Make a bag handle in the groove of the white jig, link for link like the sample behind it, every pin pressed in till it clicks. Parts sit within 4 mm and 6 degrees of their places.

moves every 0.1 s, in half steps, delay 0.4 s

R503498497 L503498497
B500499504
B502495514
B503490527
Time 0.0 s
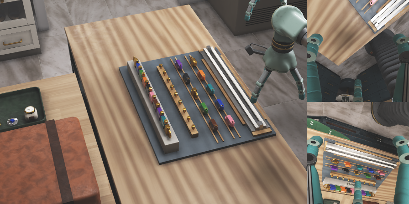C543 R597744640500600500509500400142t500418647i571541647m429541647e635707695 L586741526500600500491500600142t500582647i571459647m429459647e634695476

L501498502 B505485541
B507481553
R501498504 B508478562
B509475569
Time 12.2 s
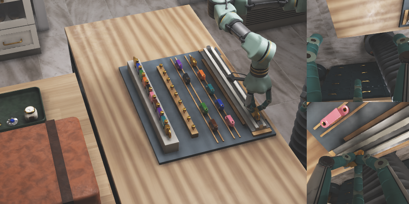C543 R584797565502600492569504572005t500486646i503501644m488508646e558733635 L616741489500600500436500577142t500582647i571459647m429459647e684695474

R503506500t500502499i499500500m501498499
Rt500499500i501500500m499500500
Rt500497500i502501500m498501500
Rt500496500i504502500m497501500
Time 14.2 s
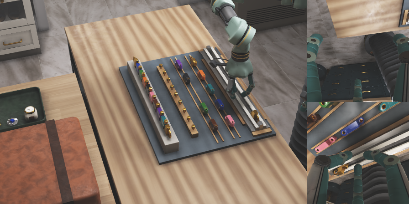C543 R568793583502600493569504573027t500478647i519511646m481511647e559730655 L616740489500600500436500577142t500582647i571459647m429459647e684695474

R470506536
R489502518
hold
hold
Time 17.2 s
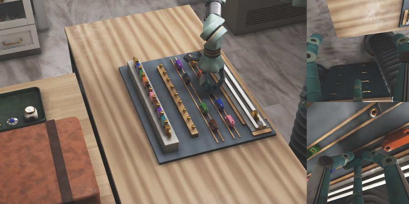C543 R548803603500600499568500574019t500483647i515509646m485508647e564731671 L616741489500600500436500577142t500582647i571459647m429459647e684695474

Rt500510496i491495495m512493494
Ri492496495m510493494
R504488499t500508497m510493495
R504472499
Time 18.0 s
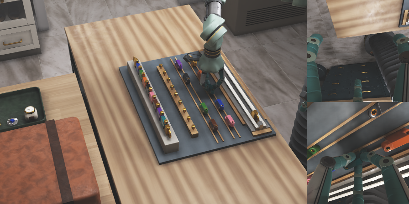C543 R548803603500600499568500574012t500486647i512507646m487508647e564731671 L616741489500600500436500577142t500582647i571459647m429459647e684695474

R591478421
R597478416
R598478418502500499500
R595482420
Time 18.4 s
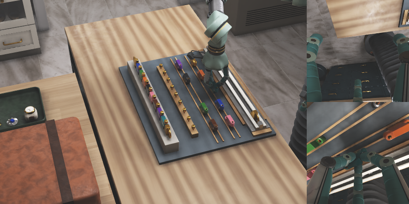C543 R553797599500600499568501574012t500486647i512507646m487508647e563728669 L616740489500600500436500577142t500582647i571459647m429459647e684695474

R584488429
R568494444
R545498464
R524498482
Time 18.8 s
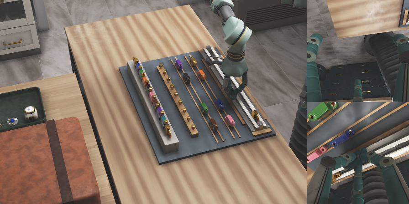C543 R568794585500600500568500574012t500486647i512507646m487508647e559729655 L616741489500600500436500577142t500582647i571459647m429459647e684695474

hold
hold
hold
Ri493496497m509492495
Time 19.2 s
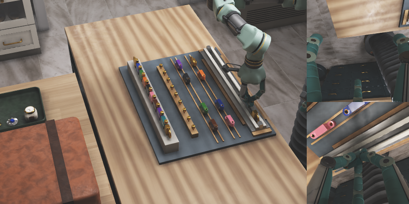C543 R580793575500600500568500574012t500486647i512507646m487508647e558730641 L616741489500600500436500577142t500582647i571459647m429459647e684695474

hold
hold
hold
R501498502
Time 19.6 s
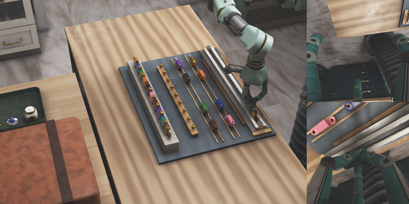C543 R581793574500600500568500574012t500486647i512507646m487508647e558730640 L616740489500600500436500577142t500582647i571459647m429459647e684695474

Rt500509496i492496496m510491494
hold
hold
R503512500496502501500i492495495
R503524500491502502500t500509495m511491493
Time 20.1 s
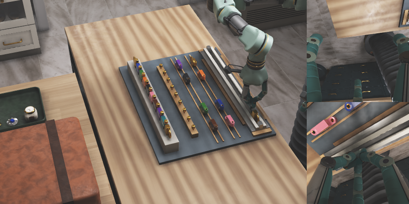C543 R581793574500600500568500574012t500486647i512507646m487508647e558730640 L616741489500600500436500577142t500582647i571459647m429459647e684695474

R504532499
R503528497t500510495m512491493
R503522497497502500500i491495495
R503512497t500508497i493496497m509493495
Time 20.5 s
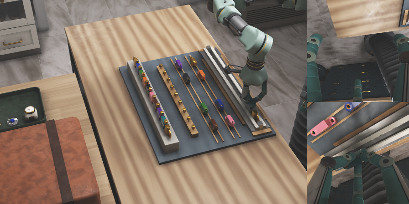C543 R581794574500600499568501573012t500486647i511507646m487508647e558730640 L616741489500600500436500577142t500582647i571459647m429459647e684695474

Rt500503499i498499499m503497499
R503500500500500500500t500499500i501500500m499500500
Rt500498500i502501500m498501500
Rt500497500i503502500m497501500
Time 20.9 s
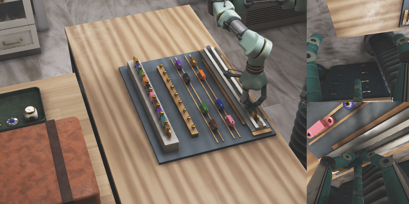C543 R581799573500600496569503573012t500486647i511507646m487508647e558734641 L616741489500600500436500577142t500582647i571459647m429459647e684695474

Rm497501500
Rt500498500
hold
R503494500t500499499i503502500
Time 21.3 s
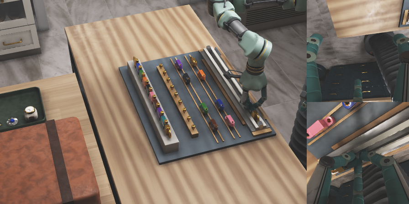C543 R581800573500600496569503572016t500484647i513507646m486509647e558735642 L616740489500600500436500577142t500582647i571459647m429459647e684695474

R503476500
R500452500i501501501
R490426495
R475416487501498502500m501500500
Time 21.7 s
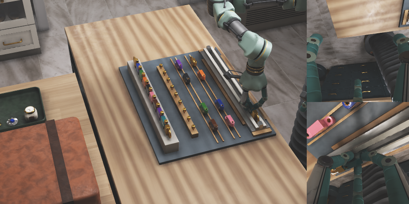C543 R581800573500600496569503573020t500482647i514508646m483509647e558735641 L616741489500600500436500577142t500582647i571459647m429459647e684695474

R444436472503498500500
R411468455
R386500445504500499500
R378516442
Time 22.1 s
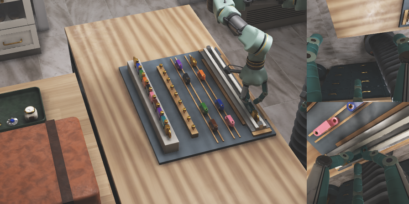C543 R580792573500600496569503573022t500481646i516510647m483509647e558731641 L616741489500600500436500577142t500582647i571459647m429459647e684695474

R376522443
R378524442501498502500
R379524443
R386524445503498503500
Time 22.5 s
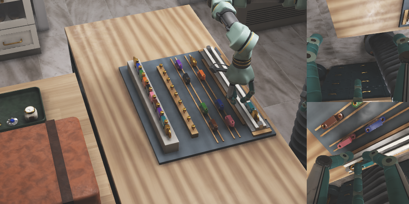C543 R565787565500600498568501573022t500481646i516510647m484509647e557726637 L616740489500600500436500577142t500582647i571459647m429459647e684695474

R405520455
R430516465
R459508480
hold
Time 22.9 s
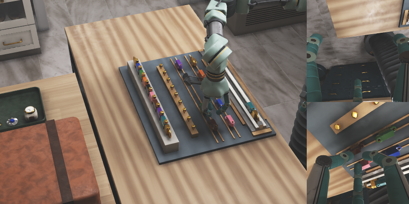C543 R544791555501600499568500574022t500481646i516510647m484509647e558726626 L616741489500600500436500577142t500582647i571459647m429459647e684695474

hold
hold
hold
hold
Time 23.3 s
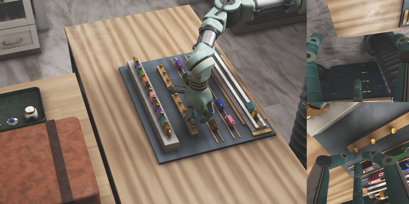C543 R532794549500600500567500574022t500481646i516510647m484509647e560727614 L616741489500600500436500577142t500582647i571459647m429459647e684695474

R496508498
R492520497
R492530497
R496532498
R500524500
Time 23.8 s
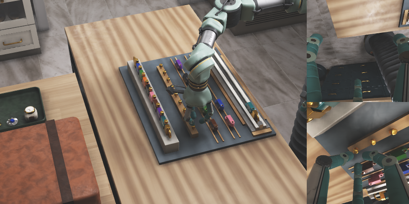C543 R531794549500600500567500574022t500481646i516510647m484509647e560727614 L616740489500600500436500577142t500582647i571459647m429459647e684695474

R501514502
hold
hold
hold
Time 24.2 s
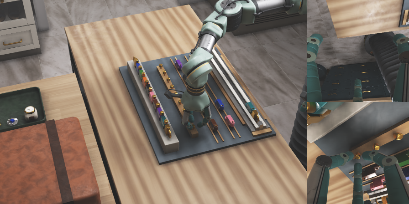C543 R530799548500600500568500574022t500481646i516510647m484509647e561730612 L616741489500600500436500577142t500582647i571459647m429459647e684695474

Rt500504500i496497500m505497499
hold
Rt500504501i496497500m505497500
Rt500504501i495497500m504497500
Rt500504500i495498500m504497500
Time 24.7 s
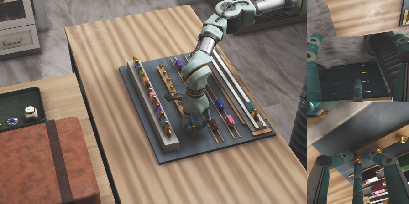C543 R530801548500600500567500574022t500481646i516510647m484509647e561732612 L616741489500600500436500577142t500582647i571459647m429459647e684695474

Rt500502499i499500499m501499499
Rt500505497i494497496m506497496
Rt500509495i489493493m511494493
Rt500511494i486491491m514492491
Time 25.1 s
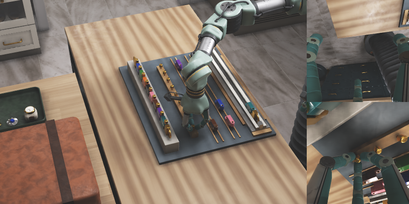C543 R530801548500600500567500574011t500486647i512507647m489506647e561732612 L616741489500600500436500577142t500582647i571459647m429459647e684695474

Rt500510495
R504490502i487492492m513492492
R504474502
R503456500
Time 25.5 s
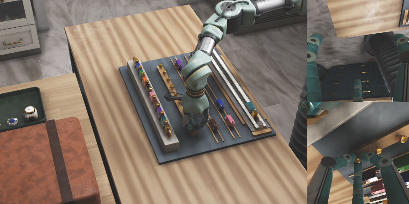C543 R530801548500600500567500574008t500488646i510506646m490506646e561732612 L616741489500600500436500577142t500582647i571459647m429459647e684695474

R503442500
R519444507
R551456519
R584468530
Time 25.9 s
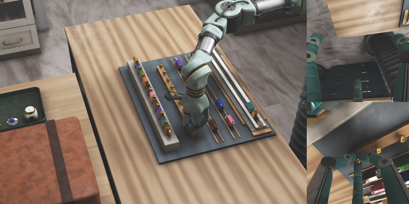C543 R530800548500600500567500574007t500488646i510506646m491506646e561731612 L616741489500600500436500577142t500582647i571459647m429459647e684695474

R606476537
R618478541
R623480541
R626480542
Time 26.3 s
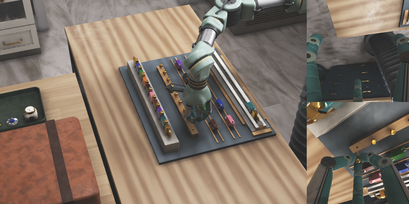C543 R532791549500600500567500574007t500488646i510506646m491506646e560726615 L616741489500600500436500577142t500582647i571459647m429459647e684695474

R626480542
R623480541
R619484540
R605488536
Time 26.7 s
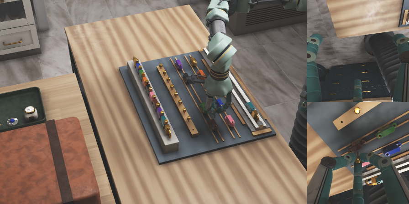C543 R551788555499600500567501574007t500488646i510506646m491506646e558724626 L616740489500600500436500577142t500582647i571459647m429459647e684695474

R586496529
R558500521
R532500509
hold
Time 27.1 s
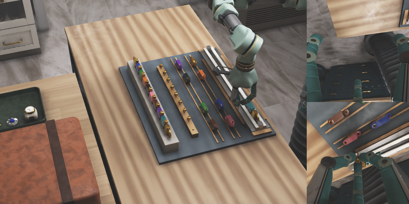C543 R572785562499600500568501574007t500488646i510506646m491506646e558723631 L616741489500600500436500577142t500582647i571459647m429459647e684695474

hold
hold
R501508502t500512494i484491490m515491491
R503520503t500517490i478487484m521487485
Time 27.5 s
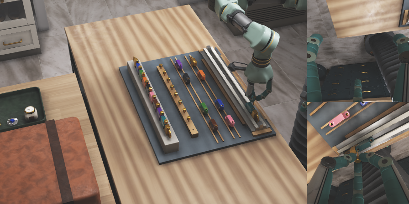C543 R583785566499600500568501574007t500488646i510506646m491506646e558724632 L616741489500600500436500577142t500582647i571459647m429459647e684695474

R503532503t500518490m522487484
R503534503i478487484
R501532502
R501526502
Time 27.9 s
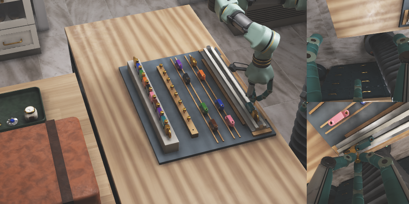C543 R584786566500600500567500574007t500488646i510506646m491506646e558724631 L616741489500600500436500577142t500582647i571459647m429459647e684695474

R501516502
Rt500514493i483490489m517490489
Rt500505498i494496497m506496497
Rt500499500i501500500m499500500
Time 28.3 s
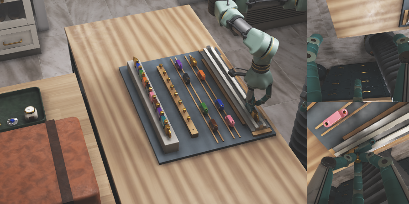C543 R583791566500600500568500574006t500488646i510506646m491505646e558728632 L616741489500600500436500577142t500582647i571459647m429459647e684695474

Rt500498500i502501500m498501500
Rt500497500i502502500m497502500
Rt500497500i502502500
Rm498501500
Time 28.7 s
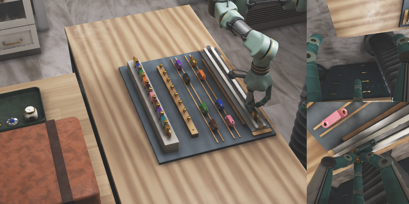C543 R583793566500600500567500574008t500487646i510506646m491506646e558729632 L616741489500600500436500577142t500582647i571459647m429459647e684695474

Ri502501500m498501500
R503494500t500499500i502501500m498501500
R503478500m498501500
R503462500t500504500i497498500m503498500
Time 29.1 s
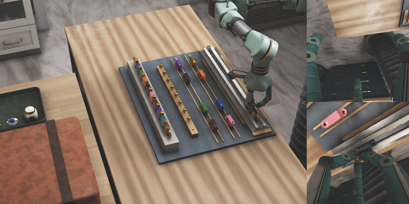C543 R583793566500600500567500574015t500483646i513508646m488508646e558730632 L616741489500600500436500577142t500582647i571459647m429459647e684695474

R503462500
Rt500505500i496498500
Rt500505500i496498500m504498500
Rt500505500i496498500m503498500
Rt500505500i496497500m503498500
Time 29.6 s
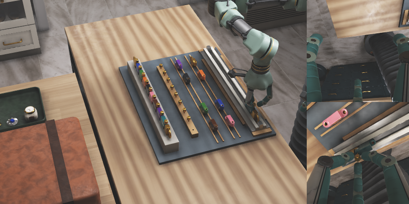C543 R584791566500600500567500574017t500484646i514508646m486508646e558728632 L616741489500600500436500577142t500582647i571459647m429459647e684695474

Rt500505500i496497500m504498500
Rt500504500i496497500m504498500
R501500502i496497500m504497500
R501514502t500504498i495497497m504497498
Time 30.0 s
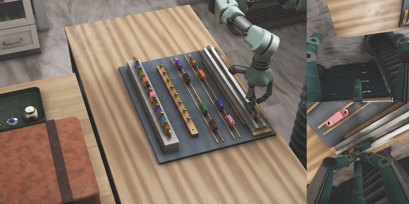C543 R584788566500600500567500574005t500490647i509506647m491506646e558726632 L616741489500600500436500577142t500582647i571459647m429459647e684695474

R501530502t500506497i493496496m506496496
R501540502
R503542500t500509496i490494494m509494494
R503536503i490493494m510494494
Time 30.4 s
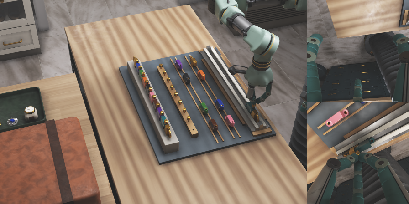C543 R584788566500600500567500574000t500493648i507504648m493505648e558726632 L616741489500600500436500577142t500582647i571459647m429459647e684695474

Rt500509496i489492494m511493494
Rt500507497i491493495m508494495
hold
hold
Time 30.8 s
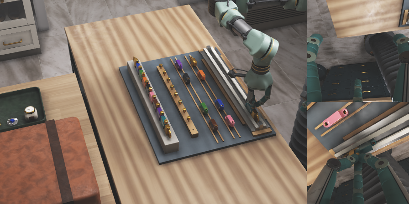C543 R584793566500600500568501574000t500494647i506505647m493505647e558729631 L616740489500600500436500577142t500582647i571459647m429459647e684695474

R501476504
R498440510t500506497
R473438536t500501498i497496497m503497497
R448462569t500491499i506502499m494502499
R429496596t500485500i512506500m488506500
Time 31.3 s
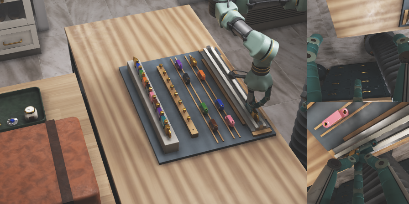C543 R584793566499600499568501574000t500495647i506505647m494505647e558730631 L616741489500600500436500577142t500582647i571459647m429459647e684695474

R420508606t500486500i512507500
R417512606m492505501
R416512605t500497500
R417514603
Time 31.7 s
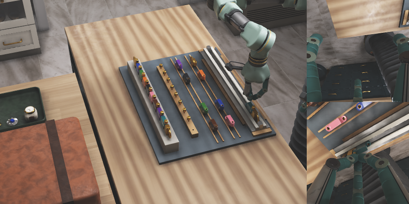C543 R579786571500600500568500574001t500492646i507504647m492504646e557725638 L616741488500600500436500577142t500582647i571459647m429459647e684695474

R420514603
R420512603
R420512603
R419512605
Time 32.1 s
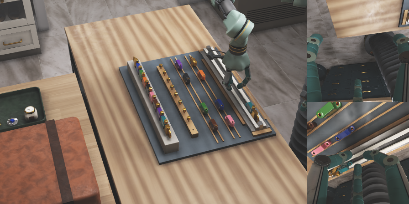C543 R565788589500600500567500574027t500478647i519511647m481510647e560725659 L616740489500600500436500577142t500582647i571459647m429459647e684695474

R417514603
R417512603
R419512602
R420512601
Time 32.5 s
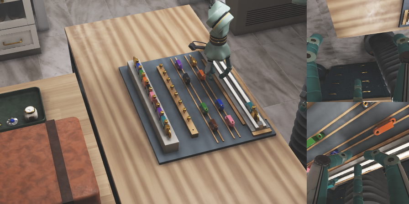C543 R551790606500600500567500574028t500478647i519511647m481511647e566725675 L616740489500600500436500577142t500582647i571459647m429459647e684695474

R427512595
R439510579
R455508561
R475504535
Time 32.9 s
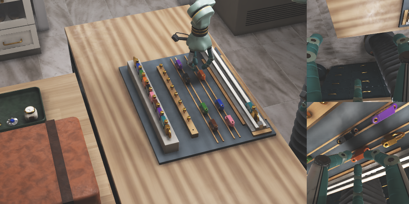C543 R536793624500600500567500574028t500478647i519511647m481511647e571726685 L616740489500600500436500577142t500582647i571459647m429459647e684695474

hold
hold
hold
hold
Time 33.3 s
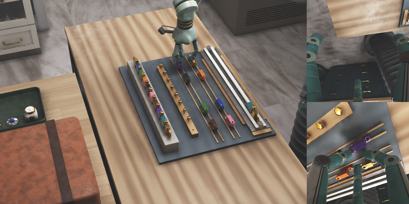C543 R524796639500600500567500574028t500478647i519511647m481511647e574727689 L616740489500600500436500577142t500582647i571459647m429459647e684695474

hold
R504496499
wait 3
R493506501500502500500
R484518503
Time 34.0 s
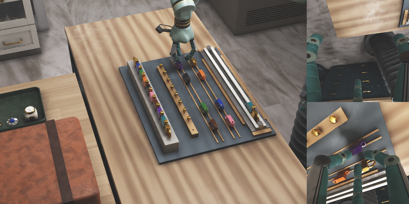C543 R523796641500600500567500574028t500478647i519511647m481511647e574727689 L616741489500600500436500577142t500582647i571459647m429459647e684695474

R483530504
R490532504500502500500
R497524503
R503514500
R503504500
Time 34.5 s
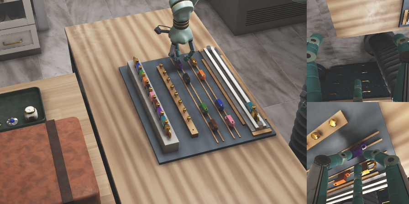C543 R521798641500600500568500573028t500478647i519511647m481511647e573727688 L616740489500600500436500577142t500582647i571459647m429459647e684695474

hold
hold
Rt500505500i496498500m504498500
Rt500506500m505497500
